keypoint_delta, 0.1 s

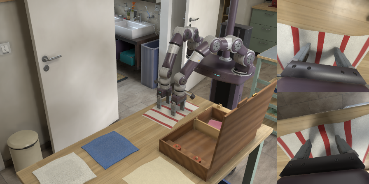R 166 929 1556, 0 100 -1, 71 1 71, 80. L 248 931 1475, 0 100 0, -71 0 -71, 80. Base. Camera 953, 0 47 88, 100 0 0

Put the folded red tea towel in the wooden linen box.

R501503500 L501504500 B500500500
